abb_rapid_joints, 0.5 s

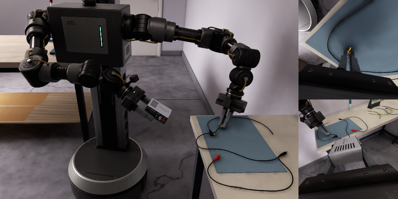R joints 70 -20 -85 76 -32 -24 -106, 422 374 109, 15 85 -51, 99 -13 7, 70. L joints -56 74 57 92 -77 7 43, 317 658 21, 29 -21 -93, 58 82 -1, 10. Torso joints 666. Camera 1184 487 600, -86 -15 -49, -17 99 1
T_ROB_R: MoveAbsJ [69.7,-19.5,-85.1,76.1,-32.2,-24.1,-106.0], vmax, fine, tool0;
T_ROB_R: g_MoveTo 69.7;
T_ROB_L: MoveAbsJ [-55.9,74.2,57.5,91.6,-76.9,6.7,43.0], vmax, fine, tool0;
T_ROB_L: g_MoveTo 9.9;
Set_torso [666.2];

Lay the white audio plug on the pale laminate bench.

T_ROB_R: MoveAbsJ [69.7,-19.5,-85.0,76.1,-32.1,-24.1,-106.1], vmax, fine, tool0;
T_ROB_R: g_MoveTo 59.8;
T_ROB_L: MoveAbsJ [-54.9,74.0,55.1,91.5,-75.2,6.2,42.8], vmax, fine, tool0;
T_ROB_L: g_MoveTo 25.9;
